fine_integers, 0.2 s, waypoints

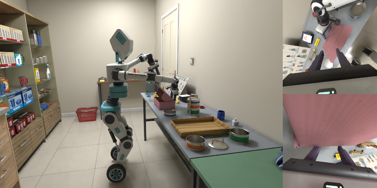R 618 -39 62, 2 42 -91, -13 90 42, 71. L 465 -10 302, 37 5 -93, -70 -65 -31, 54. Base. Camera 179 -1843 558, 5 97 -22, 100 -6 -3
61847,-3878,6223,-1914,30188,6700,7051,46506,-987,30236,-26438,12039,-4722,5405,0,0,0

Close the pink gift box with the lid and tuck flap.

61844,-3849,6228,-1915,30187,6704,7051,46630,-904,30238,-26520,12051,-4757,9410,1,-1,0
